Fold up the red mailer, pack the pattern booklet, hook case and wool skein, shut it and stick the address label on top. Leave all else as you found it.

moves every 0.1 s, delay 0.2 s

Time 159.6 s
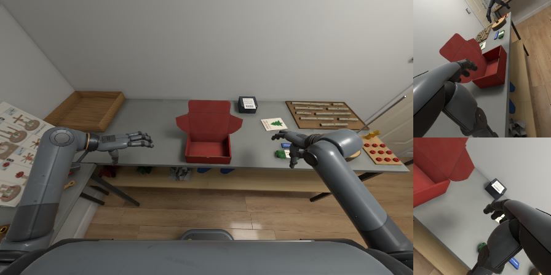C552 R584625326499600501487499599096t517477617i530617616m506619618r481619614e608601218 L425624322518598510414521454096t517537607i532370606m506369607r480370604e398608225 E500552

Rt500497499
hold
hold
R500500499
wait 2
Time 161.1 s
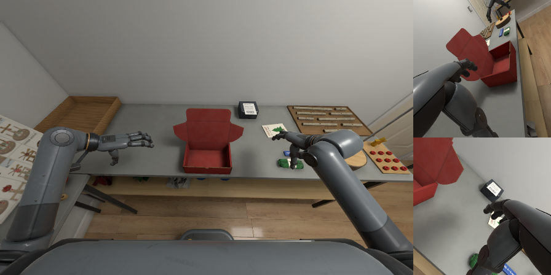C552 R584625326500600501486499599096t517476616i530618616m506619618r481619614e608601218 L425624322518598510413521454096t517537607i532370606m506369607r480370604e398608225 E500552

B535501502
B520501501
hold
hold
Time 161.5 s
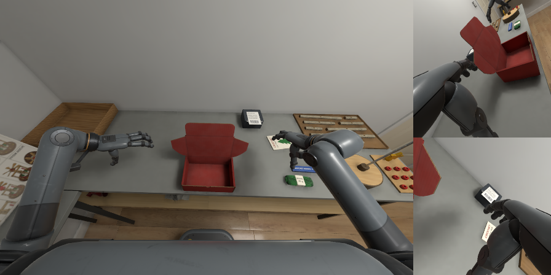C552 R584625326500600500486500599096t517476616i530618616m506619618r481619614e608601216 L425624321518598509413521454096t517537607i532370606m506369607r480370604e398607223 E500552

hold
hold
hold
hold
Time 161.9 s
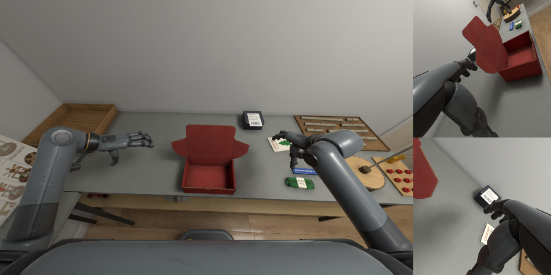C551 R584625327500600501486499599096t517476616i530618616m506619618r481619614e609601219 L425623322518598510413521454096t517537607i532370606m506369607r480370604e398608226 E500552

hold
hold
hold
hold
